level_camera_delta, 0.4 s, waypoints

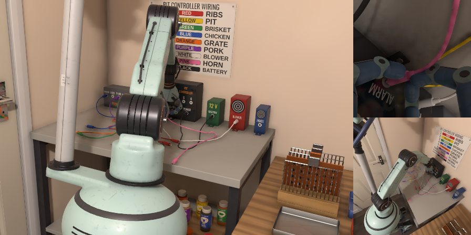R -22 498 1635, 1 94 33, -100 0 3, 6, tips 0 -17 133, 3 5 130, -9 5 130. Base. Camera 529, 1 30 95, 100 -4 0

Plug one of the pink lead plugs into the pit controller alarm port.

R497496505502499500494t500515491i491491490m510494492 B500500500
